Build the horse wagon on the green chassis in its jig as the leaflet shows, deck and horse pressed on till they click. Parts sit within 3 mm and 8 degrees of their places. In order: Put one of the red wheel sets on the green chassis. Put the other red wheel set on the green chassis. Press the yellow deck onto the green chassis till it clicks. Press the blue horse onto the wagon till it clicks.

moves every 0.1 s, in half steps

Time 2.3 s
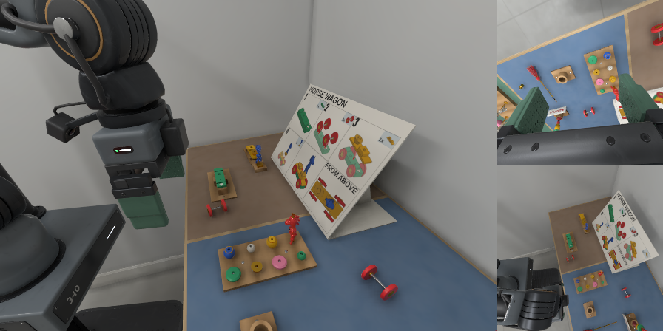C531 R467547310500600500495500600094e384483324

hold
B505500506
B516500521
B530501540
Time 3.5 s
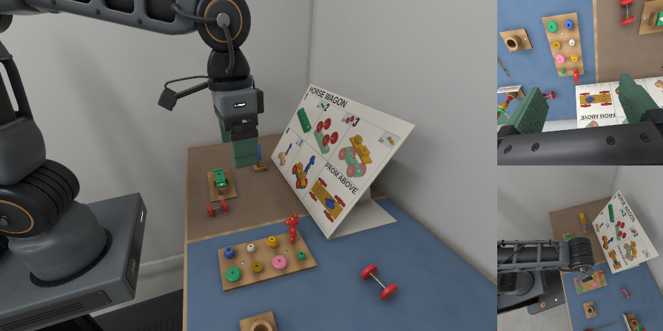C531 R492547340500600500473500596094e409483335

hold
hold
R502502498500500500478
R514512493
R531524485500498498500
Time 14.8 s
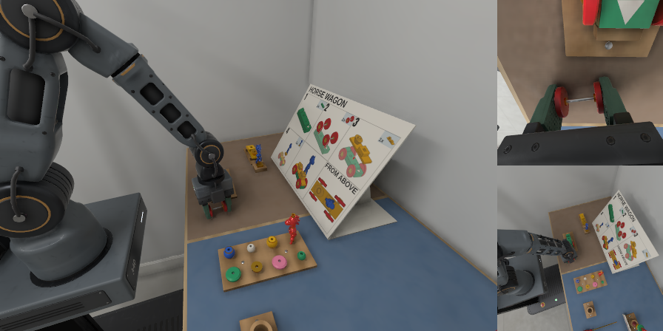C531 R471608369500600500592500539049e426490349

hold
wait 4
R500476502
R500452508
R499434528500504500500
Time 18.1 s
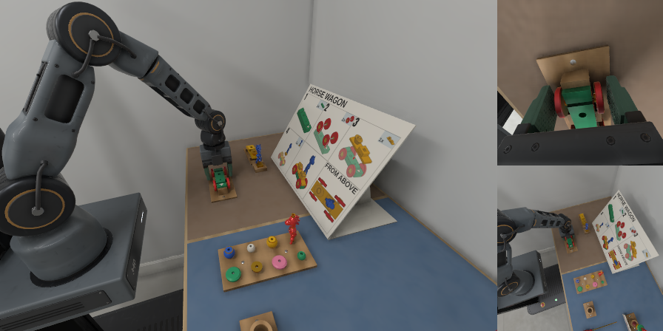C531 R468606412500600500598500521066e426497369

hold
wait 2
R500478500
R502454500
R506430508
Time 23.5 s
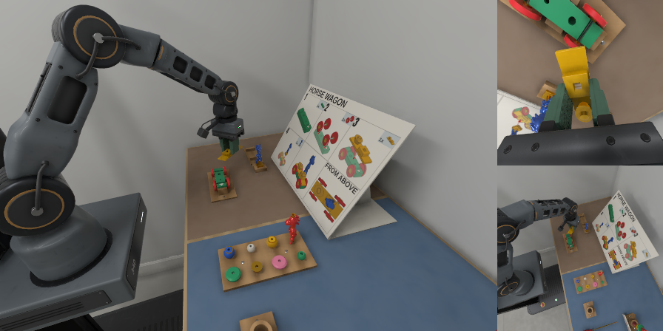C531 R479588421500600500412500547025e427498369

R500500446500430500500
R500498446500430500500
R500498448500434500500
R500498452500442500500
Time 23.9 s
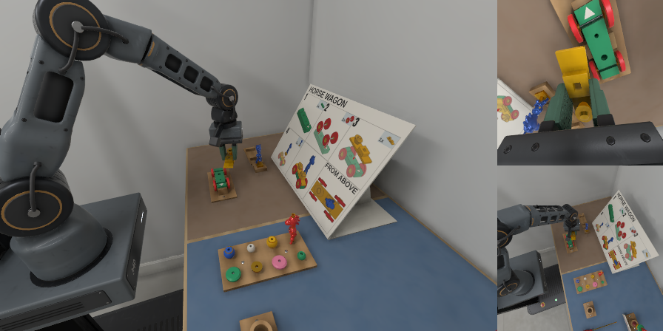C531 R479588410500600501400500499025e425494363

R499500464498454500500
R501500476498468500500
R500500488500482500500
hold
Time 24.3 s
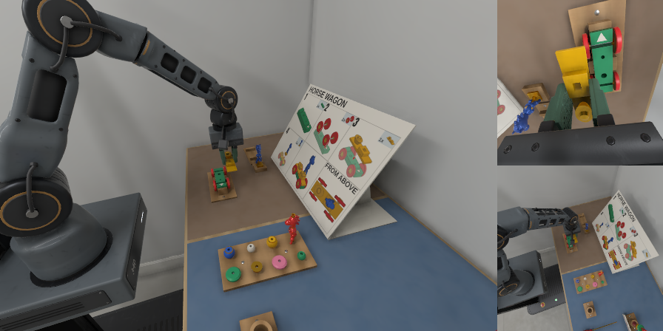C531 R479588405500600500402500479025e424493360

R500500498
hold
R498500500
R480506495
R462516492
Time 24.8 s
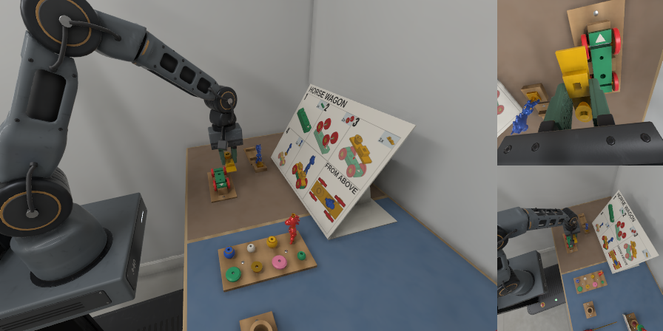C531 R478589405500600500402500479025e423492360

R456524490
R460528492
R474532495
R490530498
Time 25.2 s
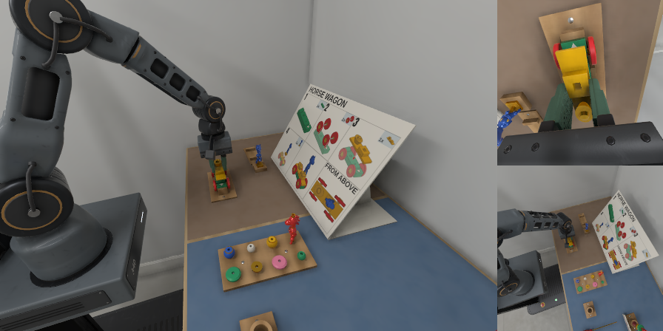C531 R470595403500600500402500479025e421491360

R500526500
R500520500
R500514498
R500514500
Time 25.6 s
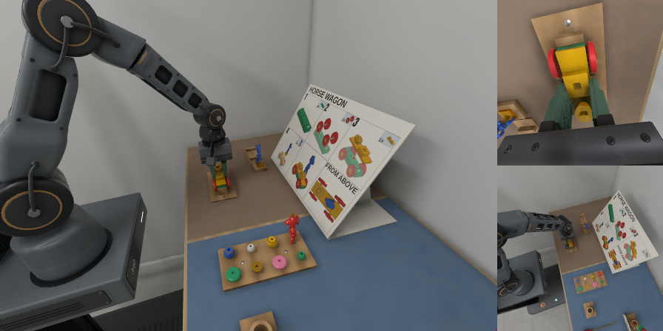C531 R470599403500600500402500479025e423493361

R500512500
R500516500
R500518500
R500520500
hold
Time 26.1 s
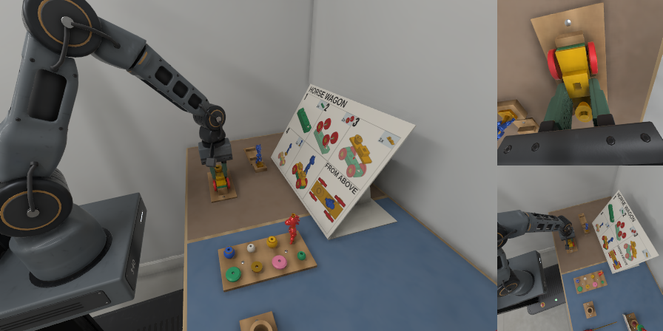C531 R470599403500600501402501479025e423493362

hold
R500510500
R500502500
R500496500
R500494500
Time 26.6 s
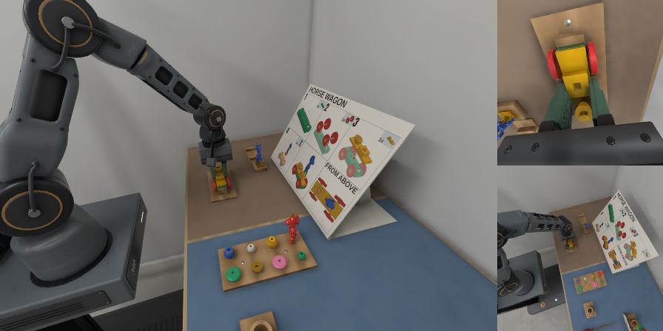C531 R470599403500600500402500479025e423493361

R500494500
hold
hold
hold
R500502498
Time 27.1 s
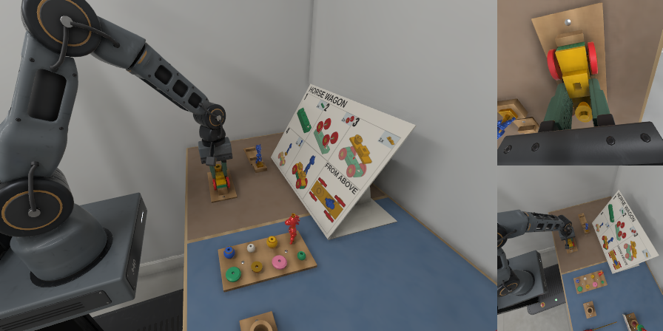C531 R470599403500600500402500479025e423492361

R500504498500500500515
R500504500
hold
R500500500
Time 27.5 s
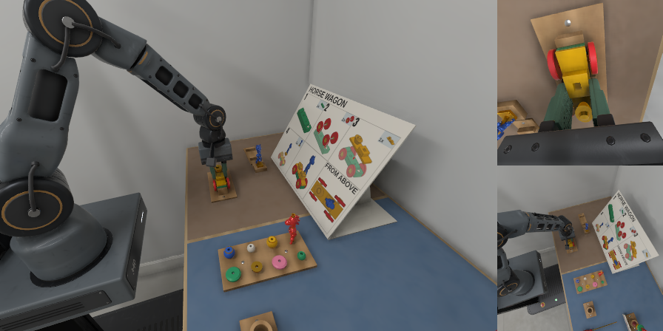C531 R470599403500600500402500479027e423493361

hold
hold
hold
hold
R500478500
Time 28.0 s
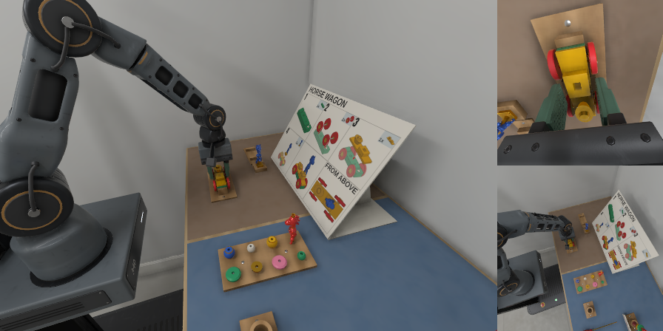C531 R470599403500600500402500479040e423493361

R504454502
R518434511
R535426521500500500504
R557428534
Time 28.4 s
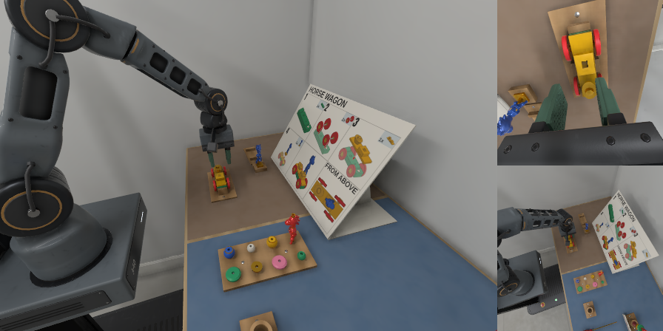C531 R472589404500600500402500479040e420490359

R572442545
R584464551
R588484556
R586504554
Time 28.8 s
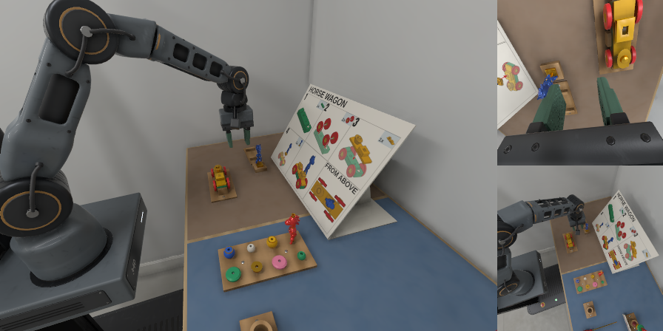C531 R490578415500600500402500479044e429497365

R578516547
R561518537
R541514524
R519510513
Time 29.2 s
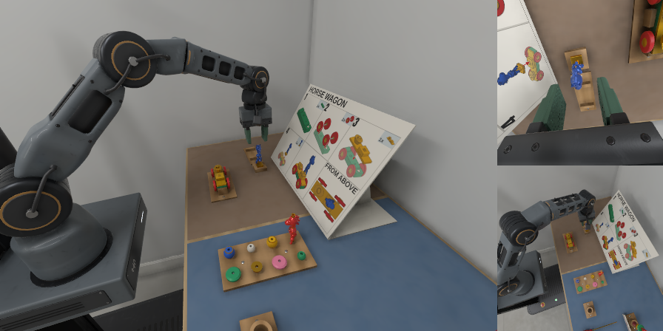C531 R503581423500600500402500479044e439509372

hold
hold
R500500500
R500504500500500500496
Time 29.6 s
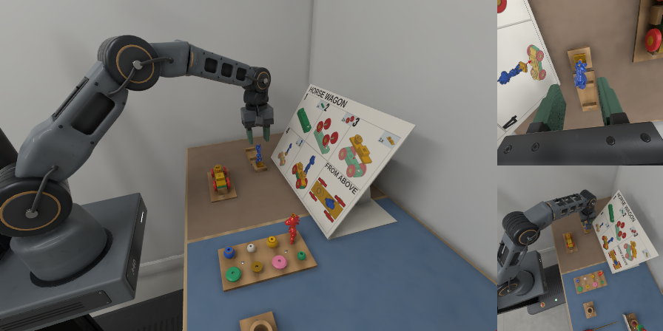C531 R504581424500600500402500479044e440510373

R500524500
R498546500
R498564500
R498566502
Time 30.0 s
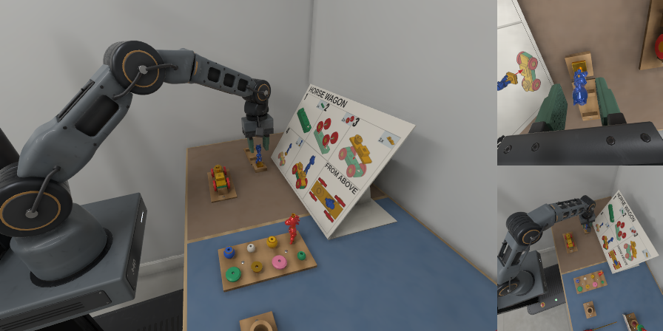C531 R504589424500600500402500479040e441512374

R498558500
R500540500500500500460
R500522498
hold
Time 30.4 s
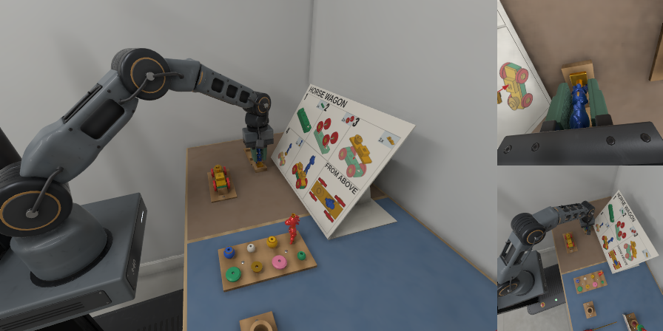C531 R504599424500600500402500479019e443516375

hold
R500500500
hold
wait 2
R498478500
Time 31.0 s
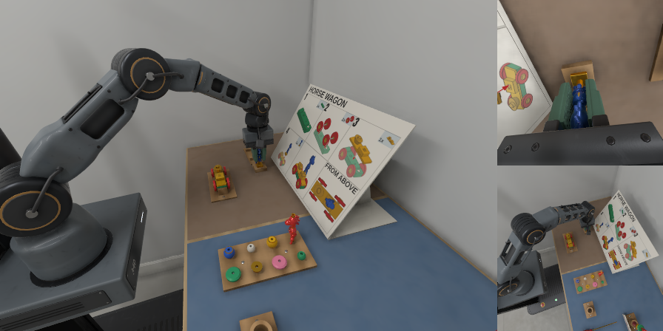C531 R504599424500600500402500479018e443516375

R496456498500504500500
R488444492500520500500
R483448485500542500500
R477456481500558500500
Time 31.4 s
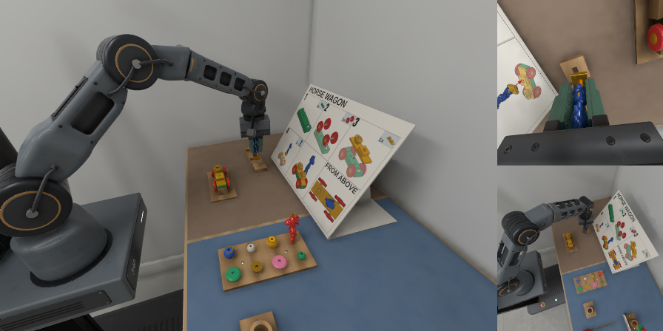C531 R501589422500600500400500494018e440510373

R475464479500566500500
R475472481498570500500
R475476481498572500500
R475480483500572500500
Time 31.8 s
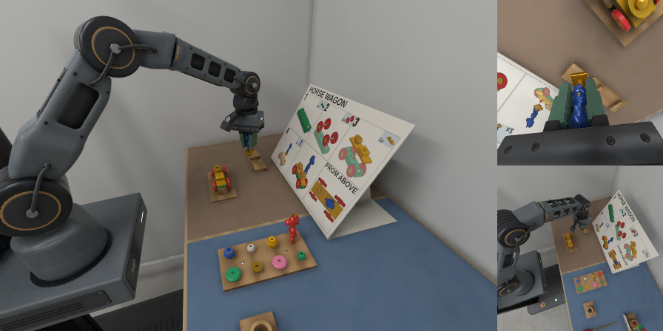C531 R495582418500600500413501549018e434503369

R477482481500572500500
R479484483500572502500
R479488483500572500500
R479490483500572500500
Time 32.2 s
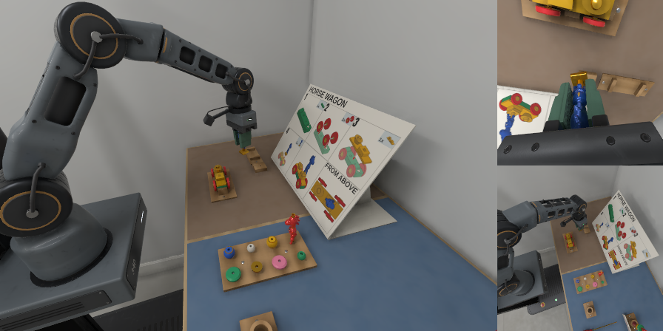C531 R490579414500600500450500586018e430498365

R479492485500572500500
R481494485500572500500
R481496485500572500500
R481496483500572500500
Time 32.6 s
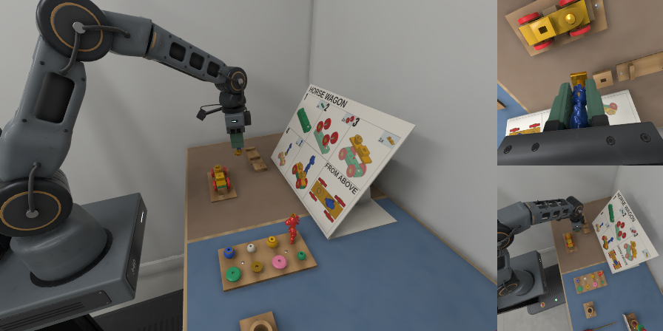C531 R486578411500600500501500600018e427495362

R479500483500572500500
R479502483500572500500
R477502483500572500500
R477504483500572500500
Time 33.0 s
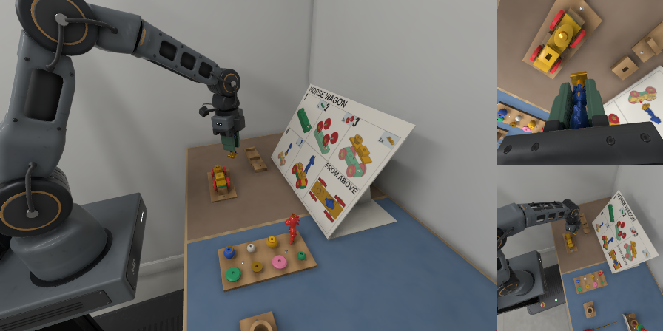C531 R481578407500600500551500586018e423492359

R475506481500572500500
R473508479500572502500
R471510479500572500500
R471514477498566500500
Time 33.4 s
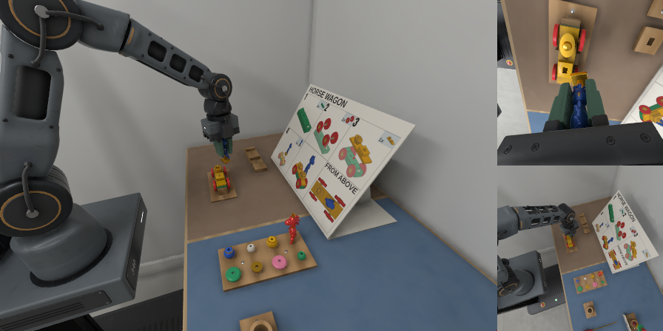C531 R476580404500600500584500554018e419489356

R471514477500558500500
R475512481500544500500
R481510485500530500500
R488506492500516500500
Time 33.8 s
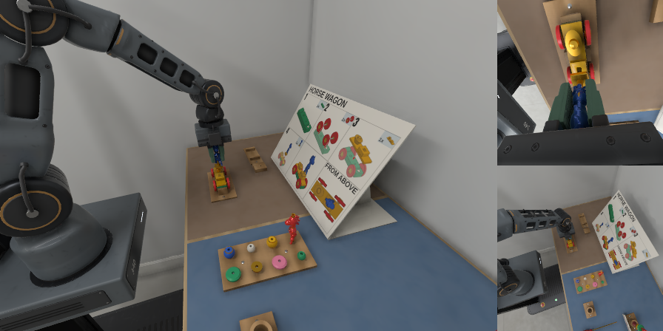C531 R471583399500600500598500522018e416487354

R496502498
hold
hold
hold
R502512498
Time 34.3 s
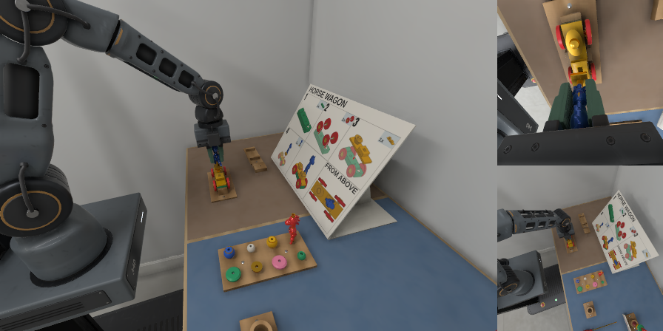C531 R471583399500600500598500521018e416487354

R502524498
R500526498
R500520500
R500516500
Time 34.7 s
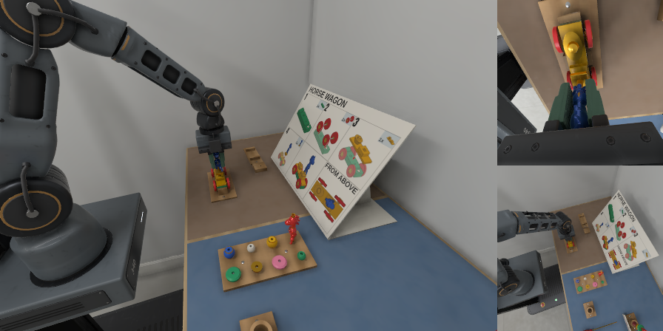C531 R471588399500600500598500521018e418488355

R500514500
R500514500
R500512500
R500512500
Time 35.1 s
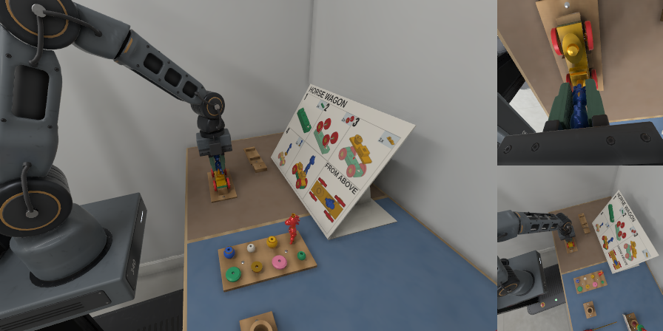C531 R471590399500600500598499521018e419489356

R500516500
R500518500
R500520500
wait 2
R500510500
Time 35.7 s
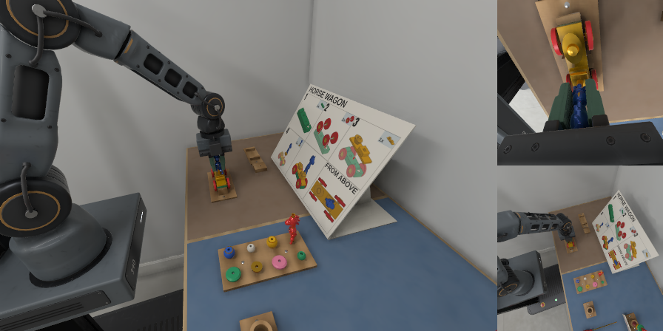C531 R471590399500600501598500521018e419489356

R500502500
R500496500
R500494500
R500494500
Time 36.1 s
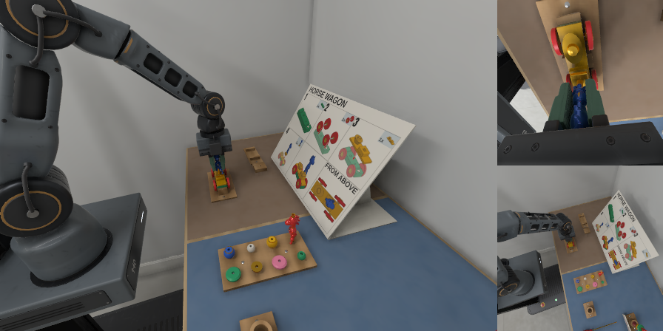C531 R471590399500600500598500521018e419489356

hold
hold
R500502500
R500504500500500500520
R500504500
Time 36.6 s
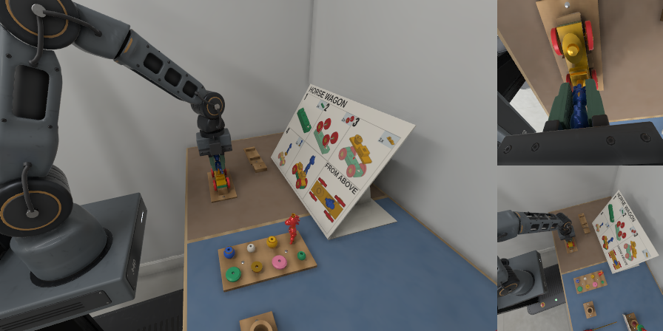C531 R471590399500600500598500521018e419489356

hold
hold
hold
hold
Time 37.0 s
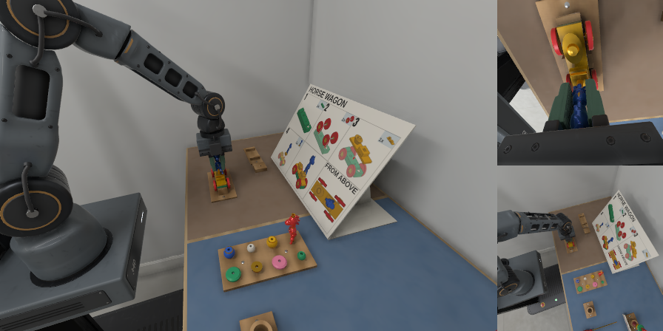C531 R471590399500600500598500521018e419489356

hold
hold
hold
hold
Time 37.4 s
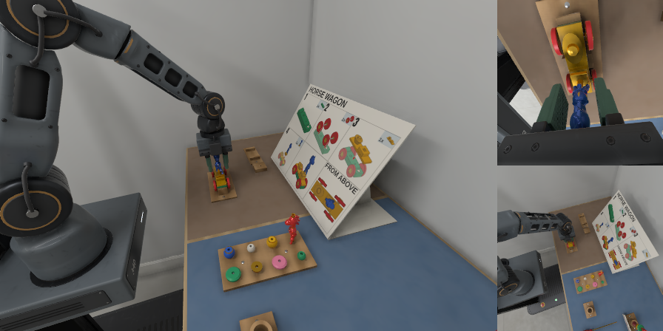C531 R471590399500600500598500521038e419489356

R500496500500500500540
R500480500500500500540
R500458500500500500540
R500432500500500500539
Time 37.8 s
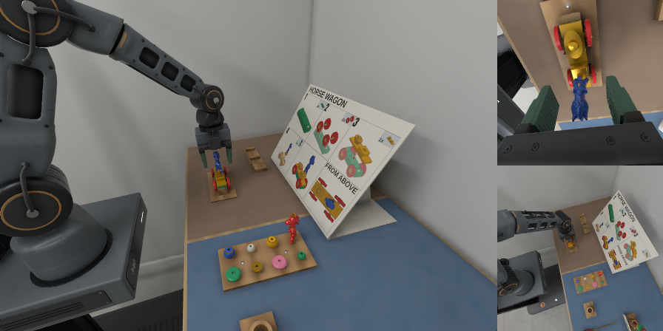C531 R471584399500600500598500521069e417488355

R500414502
R492404510
R481406519
R467418535
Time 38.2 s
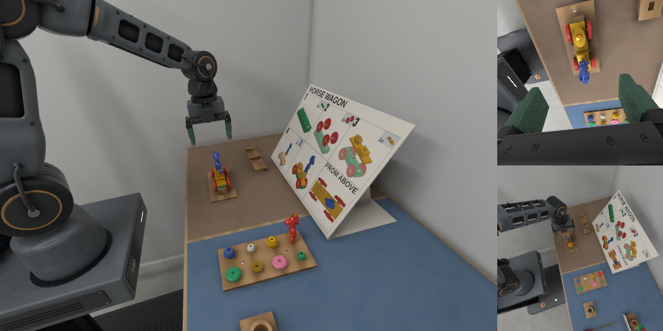C531 R468564402501600500598499521094e410485349

R458436544
R460456540
R471470529
R485484515
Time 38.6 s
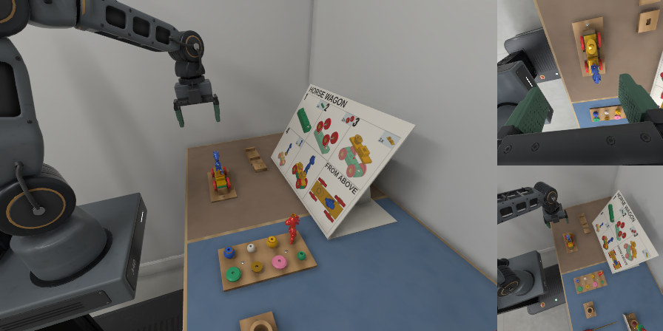C531 R461555409500600500598500521094e406484349

hold
hold
hold
hold
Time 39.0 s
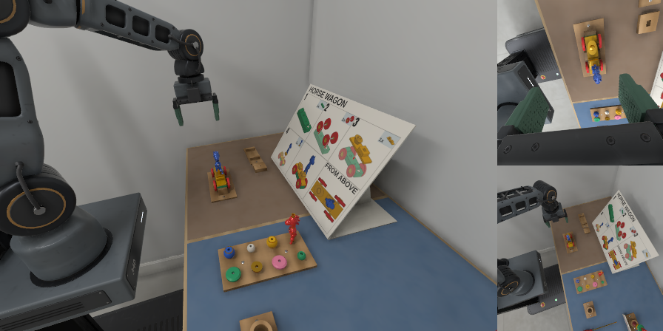C531 R460555410500600500598500521094e406484349

hold
hold
hold
hold
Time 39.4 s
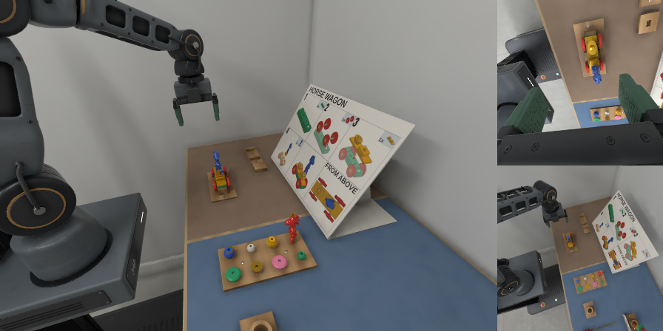C531 R461555410500600500598500521094e406484349

done
